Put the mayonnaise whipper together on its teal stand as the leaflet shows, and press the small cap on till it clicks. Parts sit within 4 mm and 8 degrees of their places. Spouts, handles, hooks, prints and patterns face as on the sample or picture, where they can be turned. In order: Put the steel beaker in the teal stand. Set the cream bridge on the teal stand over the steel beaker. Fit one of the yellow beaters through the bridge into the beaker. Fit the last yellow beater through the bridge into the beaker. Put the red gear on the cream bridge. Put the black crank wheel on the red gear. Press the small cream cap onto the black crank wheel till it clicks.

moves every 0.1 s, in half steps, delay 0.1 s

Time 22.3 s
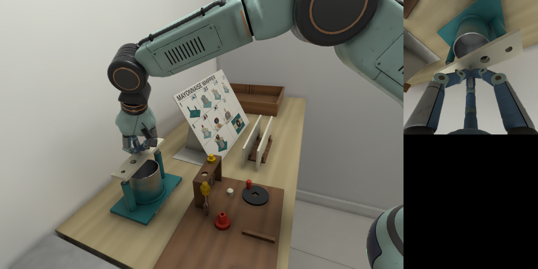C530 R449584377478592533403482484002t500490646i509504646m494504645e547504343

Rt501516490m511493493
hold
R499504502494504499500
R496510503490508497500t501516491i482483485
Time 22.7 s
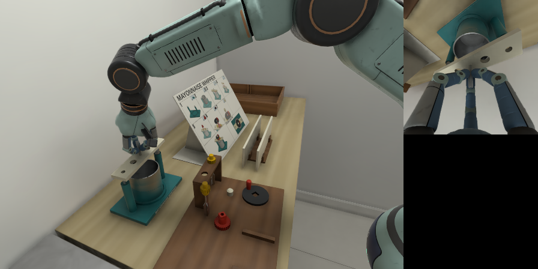C530 R449584377478592532403482485002t500490646i509504646m493504645e547504343

R496512503492508498500
R500510500
R500508500t501516490m511494494
R500510500t501517490m510494494
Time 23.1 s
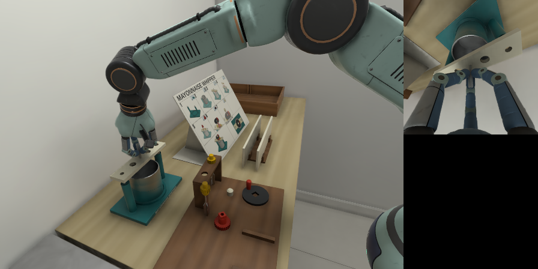C530 R449586378480594529402482490003t500490646i509504646m493503645e545507344

R500512500t501517491
R500512500t501516491
R500514500t501517491
R500516500t501517490
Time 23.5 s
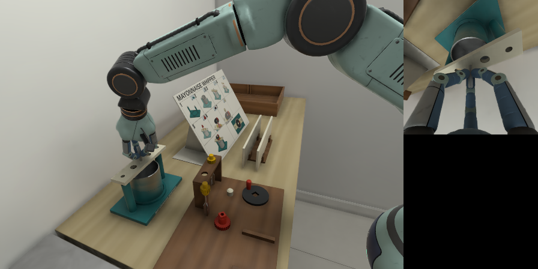C530 R448589378480594529402482490003t500490646i509504646m493504645e544508344

R500514500t501517490
R502510501t501517490m510494494
Rt501517490
Rt501517490
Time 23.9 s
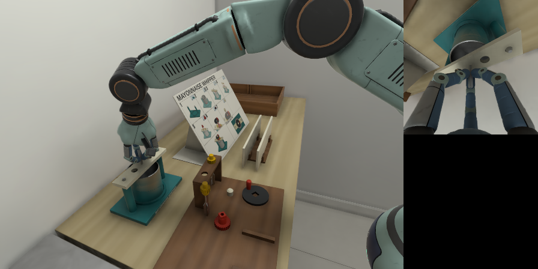C530 R449591378480594529402482490003t500490646i509504646m493504645e544509345

Rt501517490
Rt501517490m509494495
Rt501513493i485488489m507496496
Rt500504498i495495497m503499499
Rt500499500i501500500m499500500
Rt500497500i503501500m497501500
Rt500497500m497502500
hold
Rm499501500
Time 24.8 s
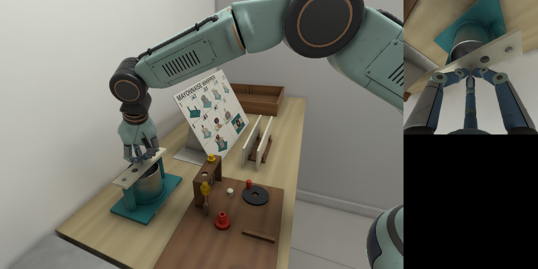C530 R449591378480594529402482490008t500486646i511506646m491505645e544509345

Ri501501500m498501500
Ri501502500
Rm497502501
Rt500499500
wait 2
R500488500t500497500i503502500m497502500
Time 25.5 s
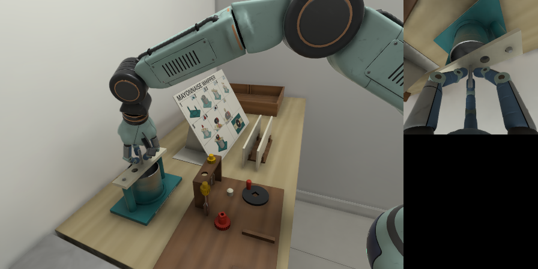C530 R449591378480594529402482490014t500485646i513507646m487507646e544509345

R501474498500498500500t500494500i506503500m494503500
R510462494501494498500t500488500i511506500m489506500
R524460487505486494500m491505500
R542464478514464485500
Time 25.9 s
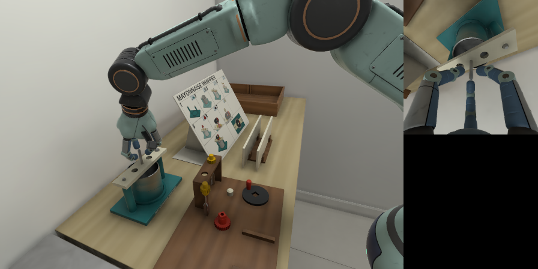C530 R450585377480594529402483486031t500476646i520511646m480512646e545506344

R558474468523442475500
R564484464527428471500
R564490464526426468500
R563494466525424466500
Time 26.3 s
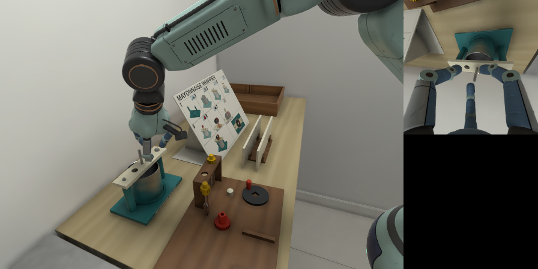C530 R462580370481591537417505444040t500472646i524514646m476514646e554494340

R562496468525422466500
R562500468525422466500
R561502465524424465500
R560504467524424465500
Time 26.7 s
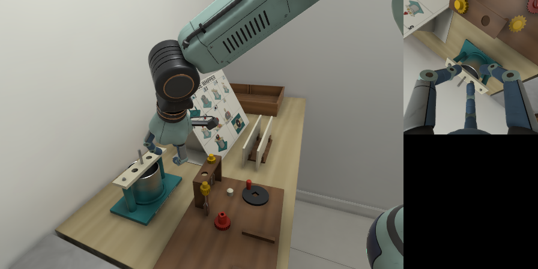C530 R476580363480588543466535413040t500472646i524514646m476514646e565485335

R562506468524424465500
R565510467523430467500
R565518467518438471500
R551528473511460481500
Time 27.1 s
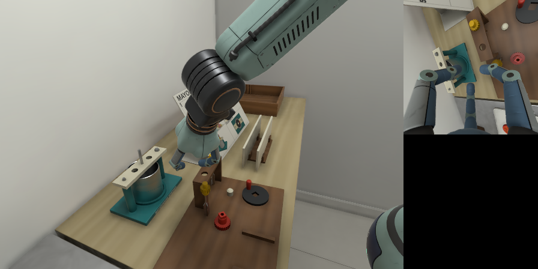C530 R490581356477585547526552418040t500472646i524514646m476514646e575478332

R535536482504484491500
R519536489502494496500
R504528495
R500518500
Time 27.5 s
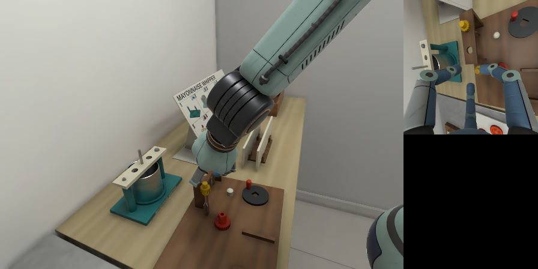C530 R497588353475585547540553425040t500472646i524514646m476514646e577477331

R499510502
R499506502
R500504500
hold
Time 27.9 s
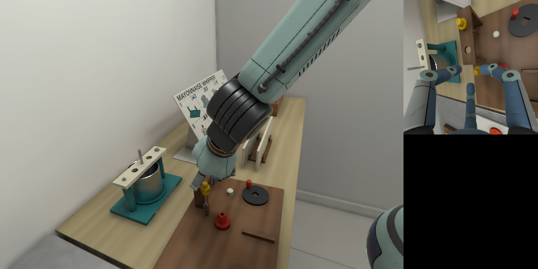C530 R496591353476585547540553425040t500472646i524514646m476514646e576478331

hold
hold
R498514499
R499528497
R499538497
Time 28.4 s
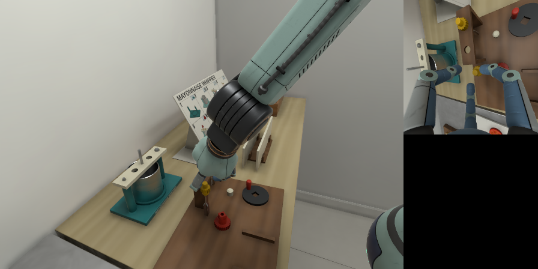C530 R496592353476585547540553425040t500472646i524514646m476514646e575478331

R499542497t500505500i496498500m504498500
R500536500
R500524500t500501500i499499500m501499500
Rt500504499i494497498m506497498
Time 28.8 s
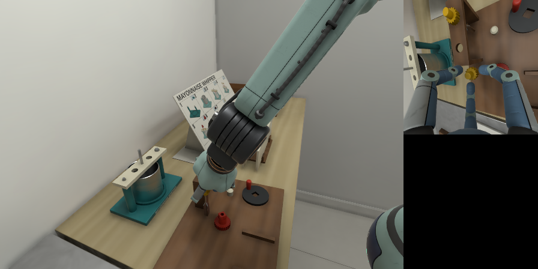C530 R496600352476585547540553425034t500476646i522513646m478513646e569481331

Rt500502499i498499499m502499499
R500500500t500505498i495497498m506497498
Rt500503501i498499501m502499501
hold
